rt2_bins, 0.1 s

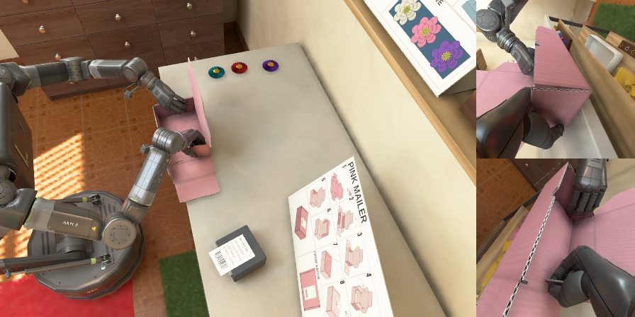R 609 -86 815, 32 -22 -92, 34 93 -11, 0, tips 13 35 124, 18 46 121, 5 48 123, -12 48 121, -27 49 109. L 616 124 827, 68 -8 -73, -3 99 -13, 5, tips 16 -37 122, 20 -56 123, 4 -59 124, -12 -61 122, -27 -64 110. Base. Camera 514 -781 1878, 19 49 -85, 94 -35 1

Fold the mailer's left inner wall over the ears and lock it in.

0 128 128 128 128 128 128 255 128 128 128 128 128 128 128 128 128 128 128 128 128 128 128 127 128 127 136 126 127 255 128 128 128 128 128 128 128 128 128 128 128 128 128 128 128 128 128 128
